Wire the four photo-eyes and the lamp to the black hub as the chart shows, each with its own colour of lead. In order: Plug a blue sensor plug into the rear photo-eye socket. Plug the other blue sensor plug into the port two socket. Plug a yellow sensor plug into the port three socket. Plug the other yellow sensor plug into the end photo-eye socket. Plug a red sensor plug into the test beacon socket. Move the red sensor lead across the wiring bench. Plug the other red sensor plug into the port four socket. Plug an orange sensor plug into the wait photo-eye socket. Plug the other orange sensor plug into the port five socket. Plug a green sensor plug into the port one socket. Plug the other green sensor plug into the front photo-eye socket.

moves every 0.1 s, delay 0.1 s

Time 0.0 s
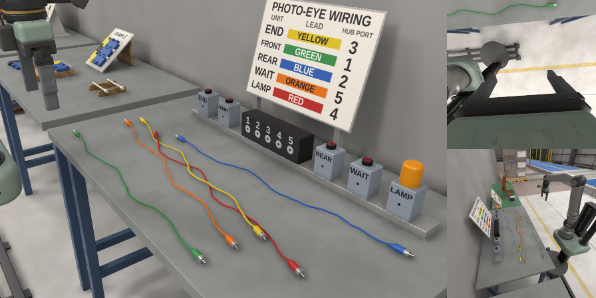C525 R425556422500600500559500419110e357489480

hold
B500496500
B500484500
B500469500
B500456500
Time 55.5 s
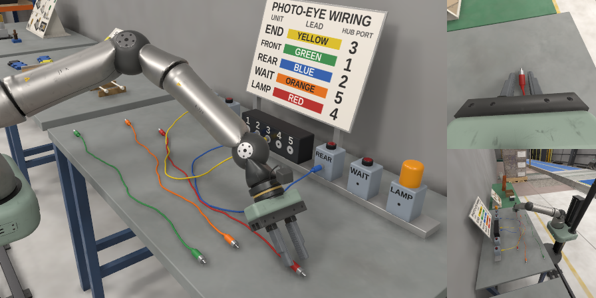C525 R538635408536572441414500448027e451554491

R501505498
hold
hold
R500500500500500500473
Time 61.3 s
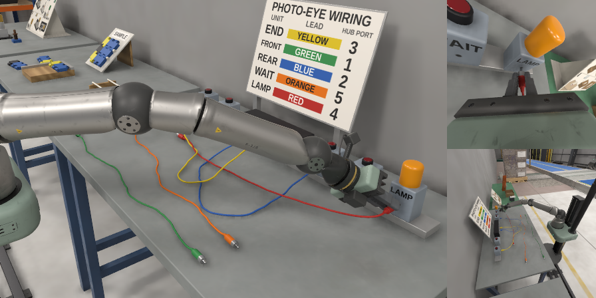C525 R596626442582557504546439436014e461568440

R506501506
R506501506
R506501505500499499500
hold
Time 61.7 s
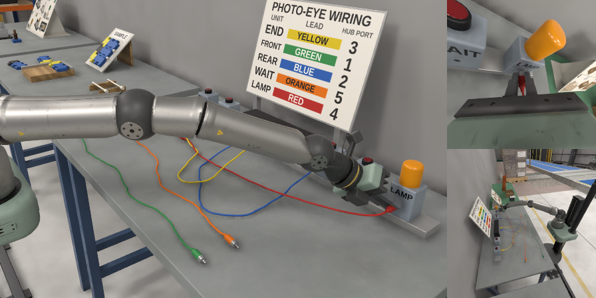C525 R597626443582558504546439436014e461572442

hold
hold
hold
hold
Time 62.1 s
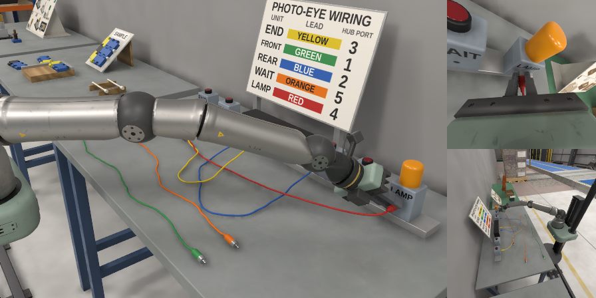C525 R598626443582557504546439436014e462573442

hold
R501501501
R499501500
R498500499
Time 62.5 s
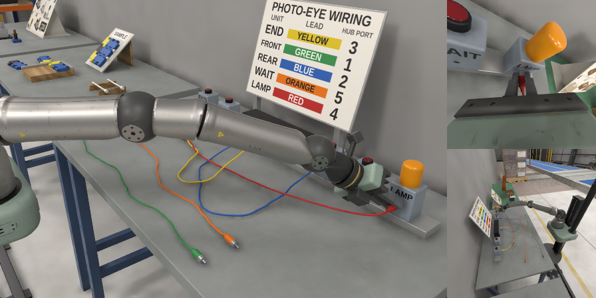C525 R598626443582557504546438436014e461572442

hold
hold
hold
hold
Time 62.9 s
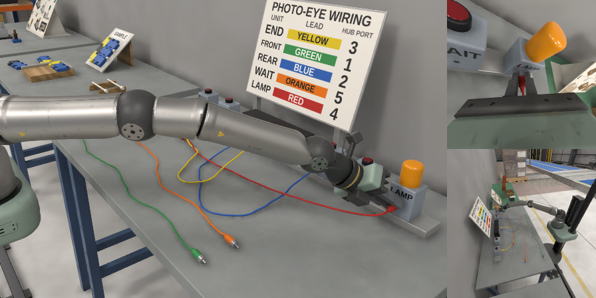C525 R598626443582556504546438436014e461572442

hold
hold
hold
hold
hold
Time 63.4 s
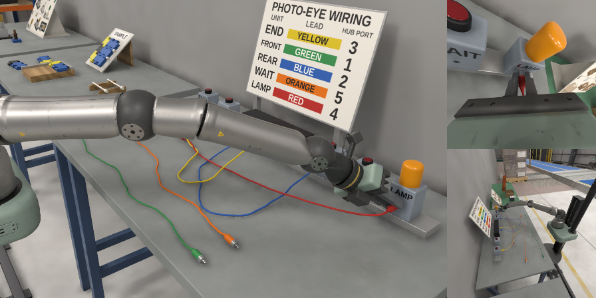C525 R598626443582556504546438436014e461572442

hold
hold
hold
hold
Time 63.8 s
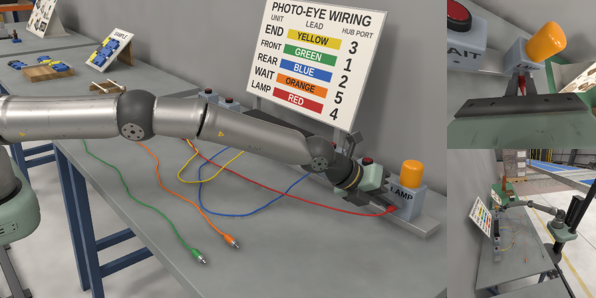C525 R598626443582556504546438436014e461572442

hold
R498500499500500501513
hold
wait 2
R497498500500498501500
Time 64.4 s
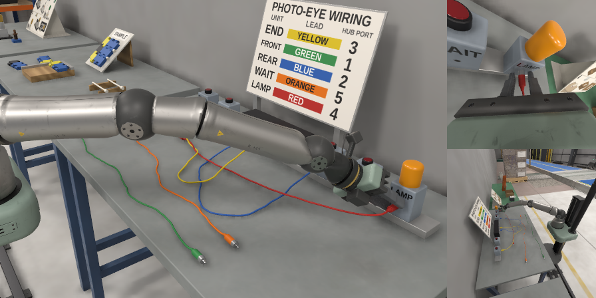C525 R597626443582557504546439436027e461571441

R489491500501495502500
R478484502502492504500
R468479509503488507500
R461480519503485508500
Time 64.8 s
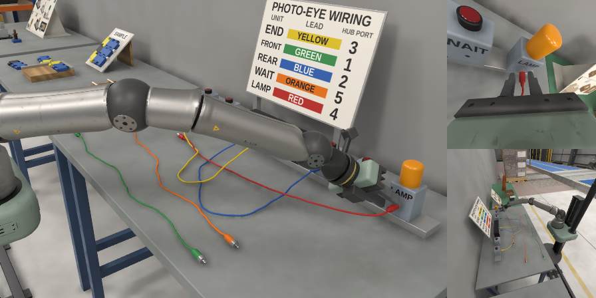C525 R592623444580560511553441439027e459562435

R458486529502485508500
R457491537501487508500
R458495540501488508500
R458497540501488507500
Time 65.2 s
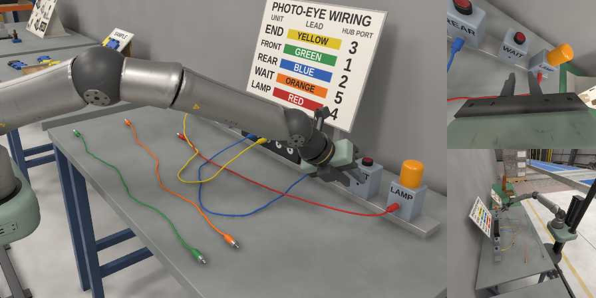C525 R574616456568568528570450450027e450546425

R459499541500488507500
R460499541500488507500
R460499541500488507500
R460500541499488507500
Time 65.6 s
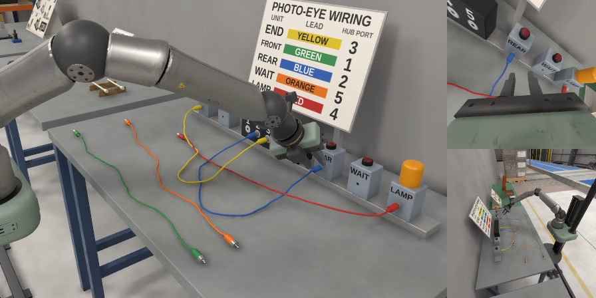C525 R556615474555574539583458463027e445536424

R460500542498489507500
R461500542498489506500
R461500541498489506500
R462501540498489506500
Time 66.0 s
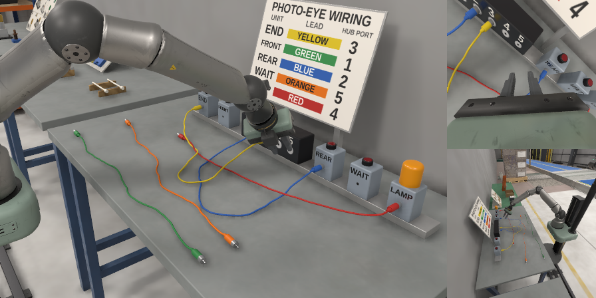C525 R539615492540579546592465479027e442529429

R461501541498489506500
R461501540498489506500
R462501540497489506500
R462501540497489505500
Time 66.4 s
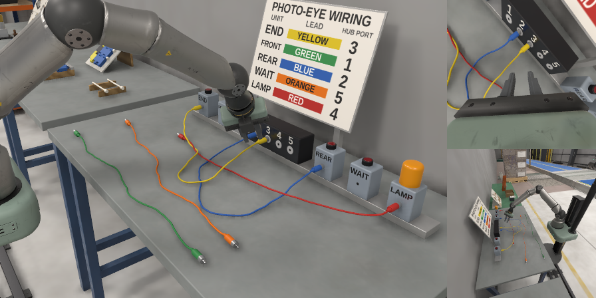C525 R522615511525584549596473496027e441525435

R462501540497489505500
R461502539496488505500
R461503539496488505500
R461504539496488505500
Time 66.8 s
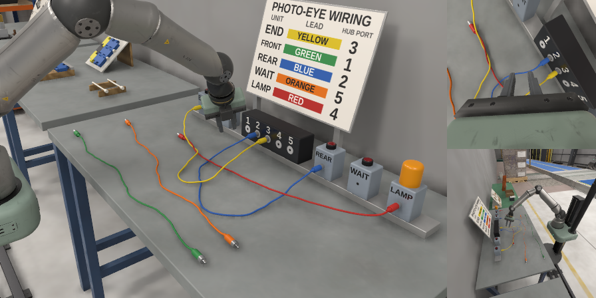C525 R505616529510588547597481515027e441523445

R462504538495488504500
R462506538495488504500
R462508538495488504500
R464513535495488504500
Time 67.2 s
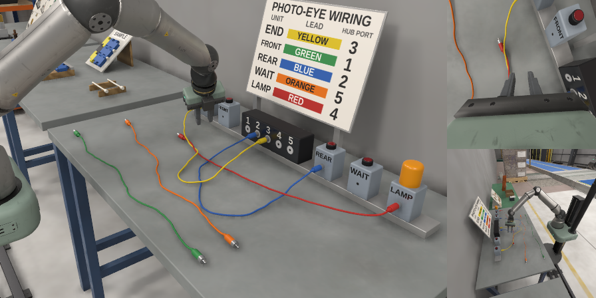C525 R487618547496591541594489534027e442523458

R467519530494487504500
R474522523495488503500
R482520516496492502500
R489513509498495501500
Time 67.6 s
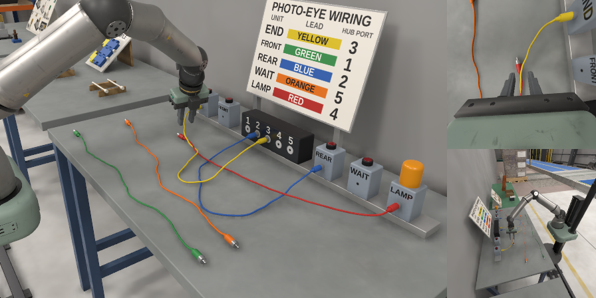C525 R473626560483593531586498551027e445529471

R496506503
hold
hold
hold
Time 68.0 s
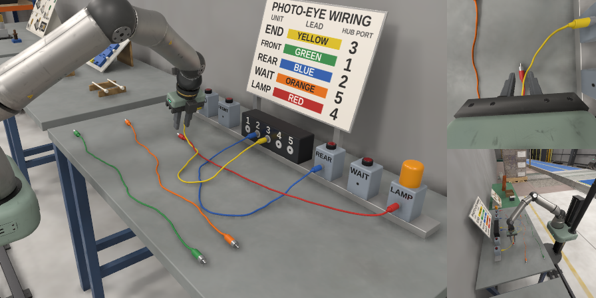C525 R471629563481594529583500555027e446532474

R503493496499499499500
R507486490497498498500
R515486478497498498500
R522490468498498499500
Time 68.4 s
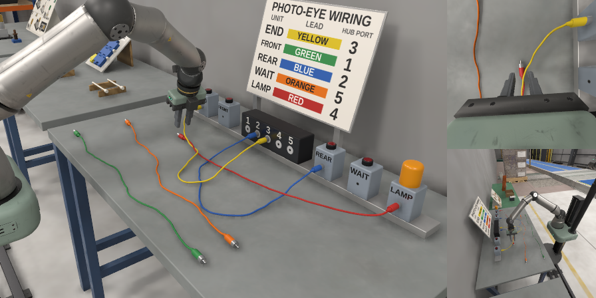C525 R472626560482595527583500556027e444530474

R527491462498498499500
R528492460497498498500
R528493459497498498500
R528494459498498499500
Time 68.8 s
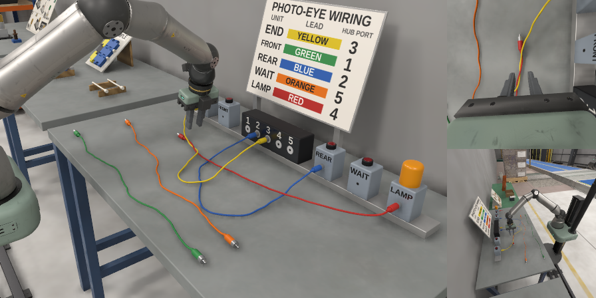C525 R483622544484596523581500559027e444527464

R529494459498498499500
R529495459498498498500
R528496460498498498500
R529498459498498498500
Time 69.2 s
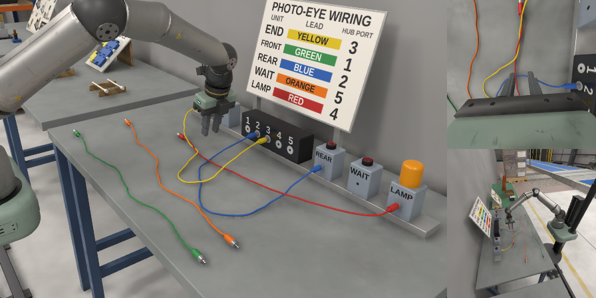C525 R496619525485597519579500561027e445527455

R529501459498498498500
R527505460497498499500
R523515467497498499500
R518523476498498498500
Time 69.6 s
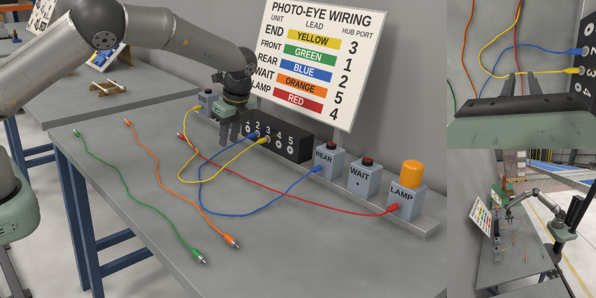C525 R508619507487598515577500564027e447530449

R512523485
R506518491
R502510496
hold
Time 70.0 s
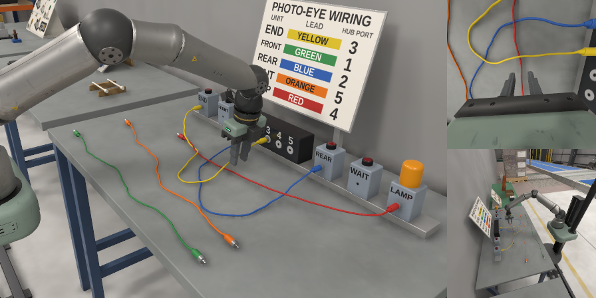C525 R514629499488598514576500565027e450536446

hold
R500506501
R499512501
R498517501e504508498
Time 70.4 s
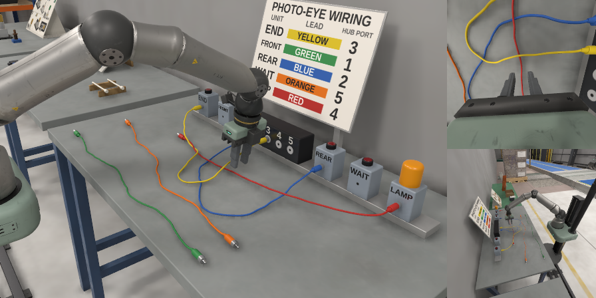C525 R514630499488598514576500565027e451536446

R498518501e505510498
R499516500
R498512500
R499506500
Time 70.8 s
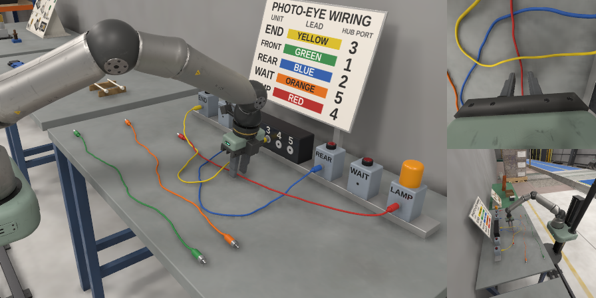C525 R513638499488598514576500565027e453540446

hold
hold
R500499500500500500473
hold
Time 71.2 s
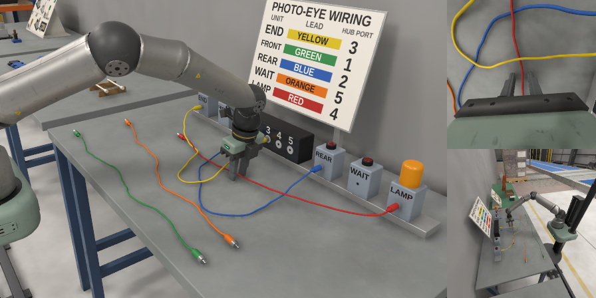C525 R513640499488598514576500565027e453541446

hold
hold
hold
hold
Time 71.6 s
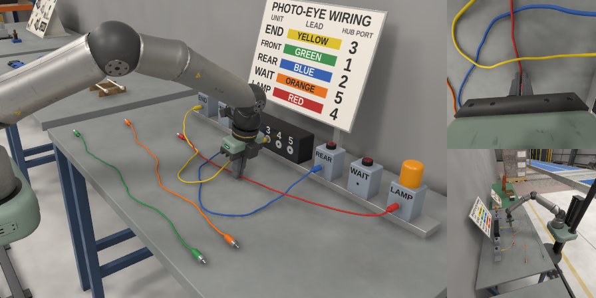C525 R513639499488598514576500565003e453541446

hold
hold
hold
R504497495
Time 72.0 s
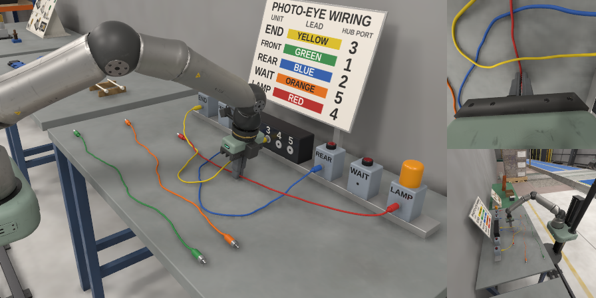C525 R513639499488598514576500565003e453541446

R508494490499501499500
R512491484
R514489480499502499500
R516489477499503499500
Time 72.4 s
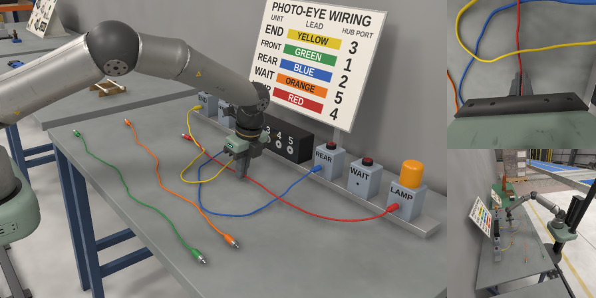C525 R516637495489599513576500565003e452540445

R516490476499503499500
R515492474499503499500
R515493473499504499500
R515493473498504499500
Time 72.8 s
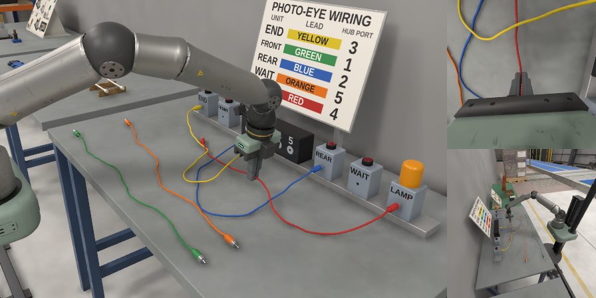C525 R523632484491599512579500561003e452540441

R515494473498504499500
R515495472498504499500
R514496471498505499500
R513497472498505499500
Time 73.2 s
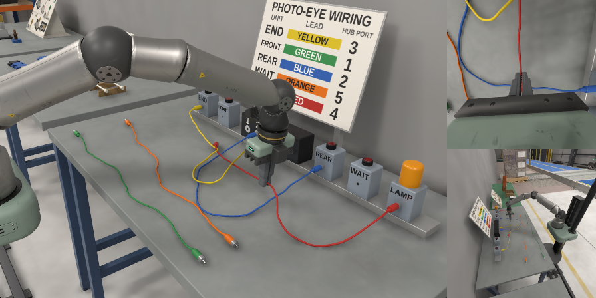C525 R529630472493599510583500556003e452542438

R513498471498505499500
R513500470498505499500
R511500470498505498500
R510501470498505498500
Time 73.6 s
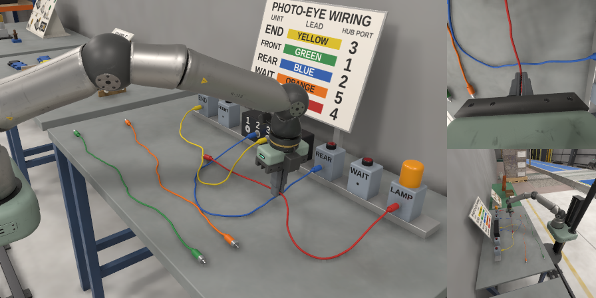C525 R535629459495600508587500549003e453545435

R509503470498505499500
R509505470498506500500
R509504470498506499500
R508506470498506499500
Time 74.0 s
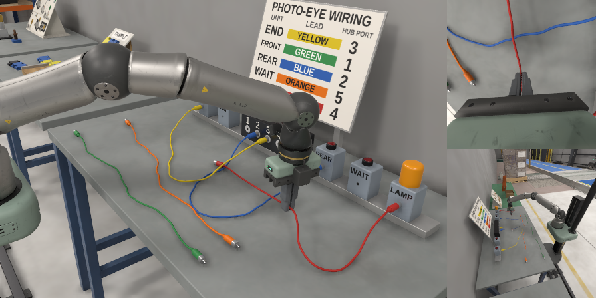C525 R539630445497600505591500541003e453548432

R507507470498506499500
R507508471498506499500
R507509471498506499500
R506512474498506499500
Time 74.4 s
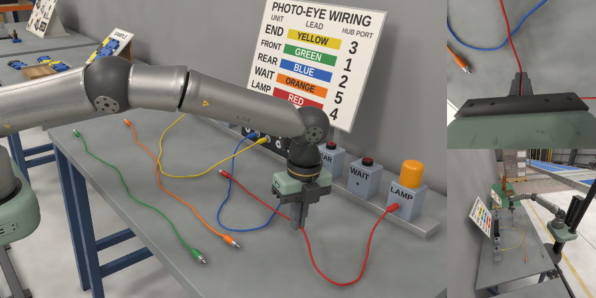C525 R542633432499600502595500533003e454553429

R505514478499505499500
R504512484499504500500
R502509490499503500500
R501504496
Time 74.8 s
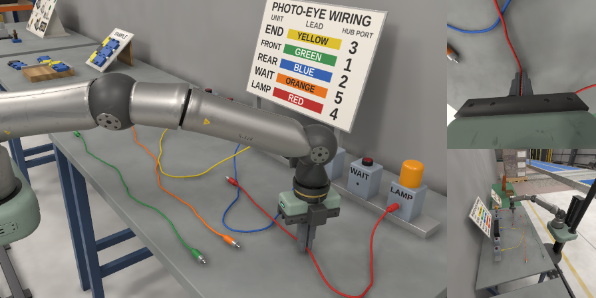C525 R544638421500600500597500525003e456560427

R500500498
hold
hold
R500500500500500500524
